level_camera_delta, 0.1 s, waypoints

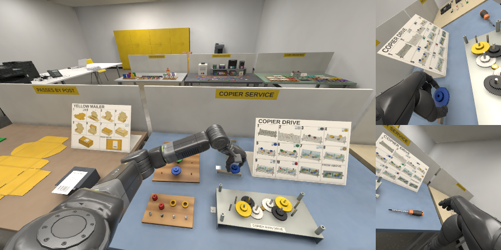R 568 387 -32, 24 91 34, 52 -42 74, 96, tips 15 -12 123, 21 106 124, 4 106 125, -13 107 122, -28 104 102. L 201 502 437, 0 100 0, -93 0 -38, 28, tips 15 -17 124, 15 -75 125, 6 -45 63, -11 -43 56, -22 -42 50. Base. Head 38 30. Camera 609, -1 52 85, 100 2 0

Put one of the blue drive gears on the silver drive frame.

R499500500501500499500t500500500r500500500 L523494476500502500484t501484498i502516497m500500500r500500500l501501501 B501500500
